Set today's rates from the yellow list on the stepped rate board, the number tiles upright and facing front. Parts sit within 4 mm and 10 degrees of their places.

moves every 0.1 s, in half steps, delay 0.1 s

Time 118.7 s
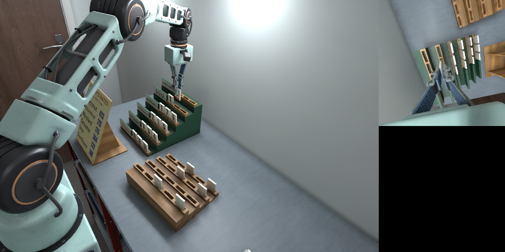C536 R492610461500600500422500437005e461527380

R496544501
R498538501
R499534498
R500528500
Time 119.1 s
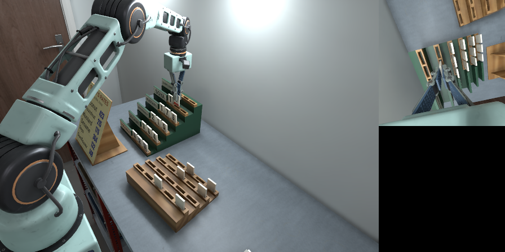C536 R491618461500600500422500437005e461528381

R500520500
R500512500500500500516
hold
hold
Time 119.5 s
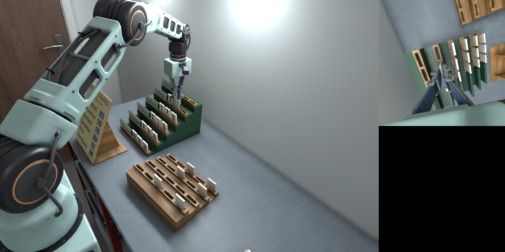C536 R491622461500600500422500437005e461530382

hold
R500498500
R500486500
R502470499
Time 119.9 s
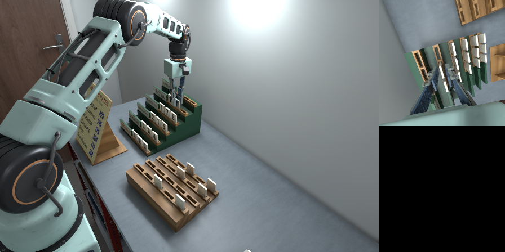C536 R491622461500600500422500437022e461530382

R506446488500498500500
R512432470e508456465
R525448439500498500500
R536478411500496500500
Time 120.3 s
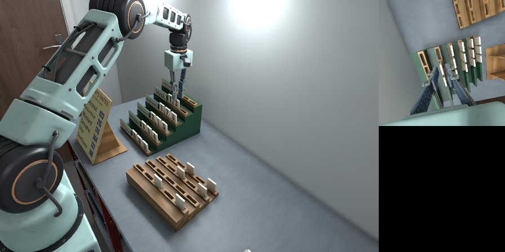C536 R493610457500600500423501437022e462520374

R540500400
R542512399498498501500
R542520399498496501500
R540526403
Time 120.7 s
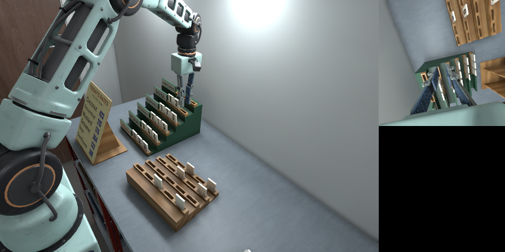C536 R502611435500600501424500435022e465507360

R538530402498498501500
R538532404498496501500
R541534402
R540536403499498498500
